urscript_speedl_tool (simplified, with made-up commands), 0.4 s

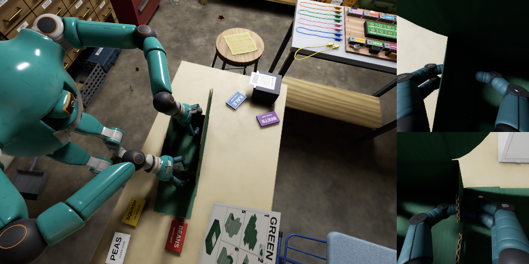R -37 747 162, 71 70 -3, -11 6 -99, 0, tips 0 -9 128, 12 6 130, -12 6 132. L 6 742 384, 52 85 10, -7 16 -98, 38, tips 0 30 130, 12 -27 131, -12 -24 131. Base. Camera 769, 0 91 42, 100 0 0

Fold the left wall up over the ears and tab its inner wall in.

right: speedl(in_tool([0.008, 0.000, -0.007, 0.01, -0.01, 0.01]), a=5)
right: rq_move(255)
right: set_thumb([0.000, 0.000, 0.000])
right: set_index([0.000, 0.000, 0.000])
right: set_middle([0.000, 0.000, 0.000])
left: speedl(in_tool([-0.001, -0.009, 0.007, -0.27, 0.07, 0.00]), a=5)
left: rq_move(243)
left: set_thumb([0.000, -0.046, -0.025])
left: set_index([0.000, 0.041, -0.018])
left: set_middle([0.000, 0.035, -0.017])
set_base([0.000, 0.000, 0.000])
